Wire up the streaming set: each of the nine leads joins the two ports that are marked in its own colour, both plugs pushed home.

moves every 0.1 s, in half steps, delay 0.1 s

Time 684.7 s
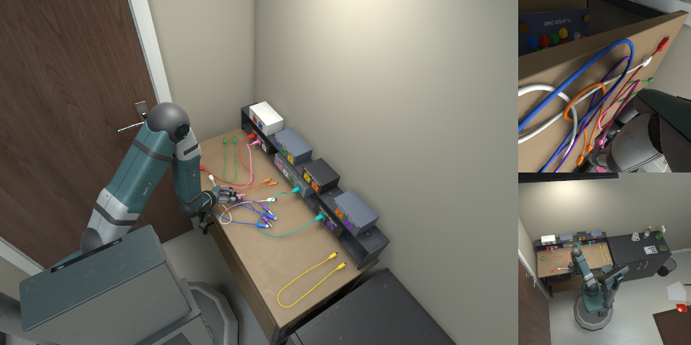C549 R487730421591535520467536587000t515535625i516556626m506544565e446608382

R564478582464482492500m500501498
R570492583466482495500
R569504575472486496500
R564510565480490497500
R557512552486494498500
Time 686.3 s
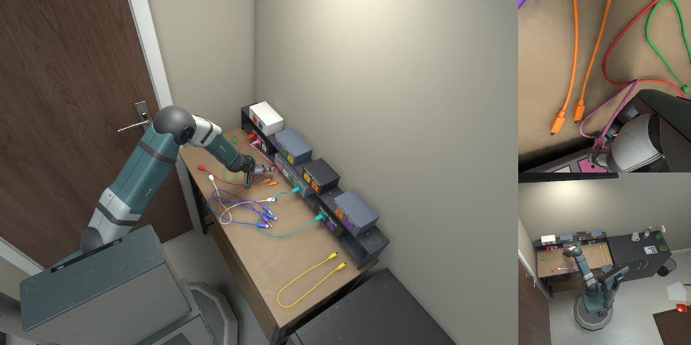C549 R518730452590537524457566562001t515535625i516556626m506545562e452616387

R506494505
R506494505
R508498504
R508500504
R508500504
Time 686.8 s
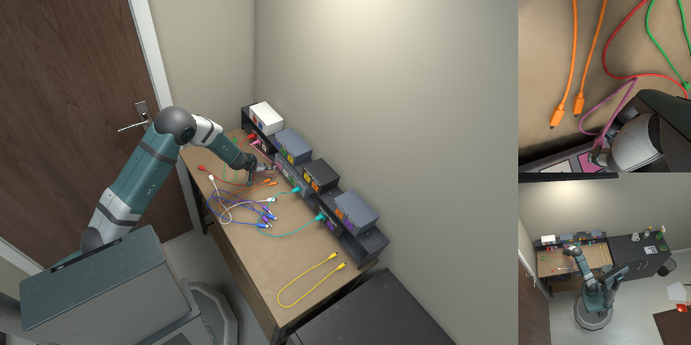C549 R520729454590537523457566561001t515535625i516556626m506545562e452616387

R508500504500500500500
R508500504
R509500506
R510500507499500498500
R509498506
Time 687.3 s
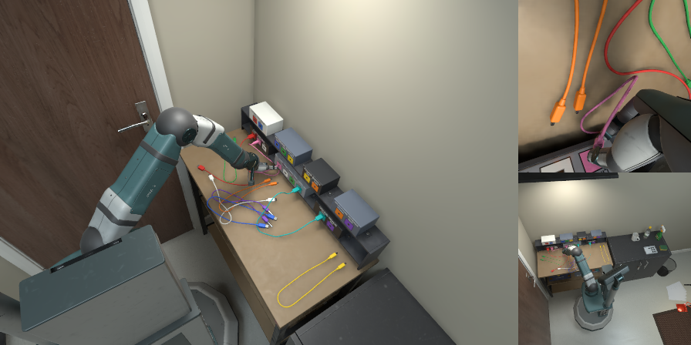C549 R521729455590537523457567561000t516535625i516556626m506545562e453617387

R506498505500500500500
hold
R505500504
hold
hold
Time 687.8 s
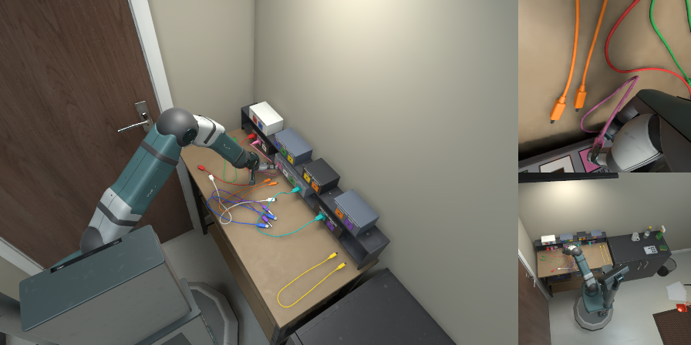C549 R522729455590537523457567560000t516535625i516556626m506545562e453617387

hold
Rt502527489i505475488
R505498504t502528488i505473487
R508498504
Rt502528488
R509498506
hold
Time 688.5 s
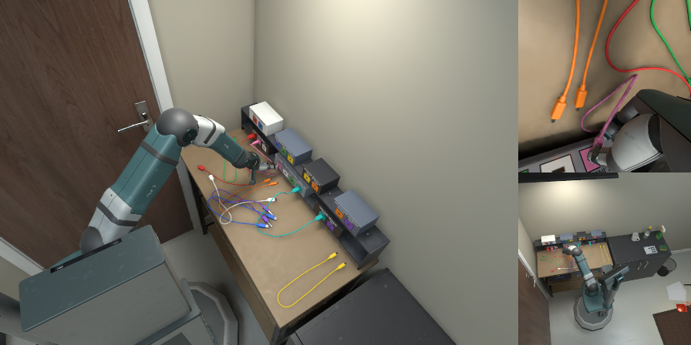C549 R522729455590537523457567560000t516536625i517556626m506545562e453618387

R509498506
R512498506
hold
R513498508
hold
R514498509
